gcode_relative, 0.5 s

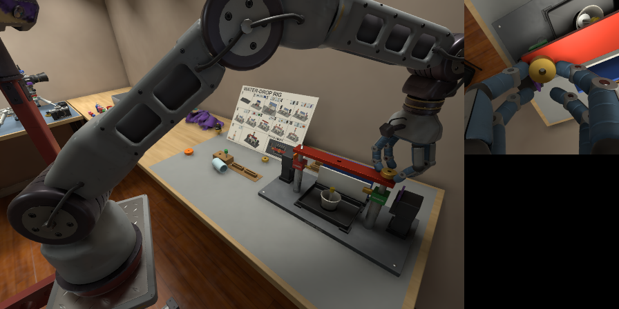R 997 -157 972, 1 0 -100, 3 100 0, 28, tips 18 -21 148, 18 23 148, -18 18 147, -18 -18 147. Base. Camera 489 -401 1291, 30 80 -52, 92 -38 -6

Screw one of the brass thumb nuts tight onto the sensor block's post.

G91 G1 X-0.6 Y-0.1 Z0.0 A0.0 B0.0 C-0.5 S9.7
M100 (thumb) 0.1 33.5 -17.4
M100 (index) 0.0 -44.0 -27.2
M100 (middle) 0.0 -41.4 -22.3
M100 (ring) 0.0 41.4 -22.3
